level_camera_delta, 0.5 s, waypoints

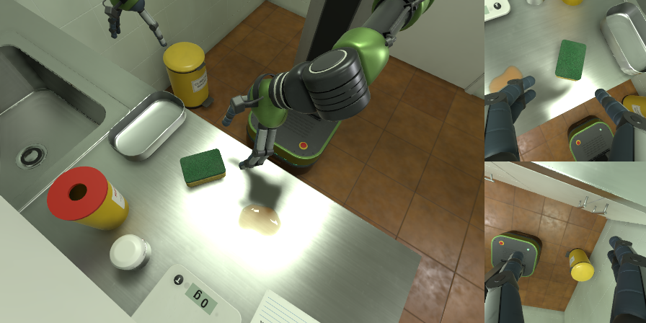R -291 524 669, -4 100 -3, -97 -3 22, 126, tips 0 -75 146, 12 74 147, -12 74 147. L 7 454 271, -45 87 -18, -42 -3 91, 91, tips 0 55 145, 12 -53 147, -12 -53 147. Camera 1467, 3 90 44, 100 -3 0

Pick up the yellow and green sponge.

R500500500500500500500 L480499498495512504501t500500501i500500500m500500500
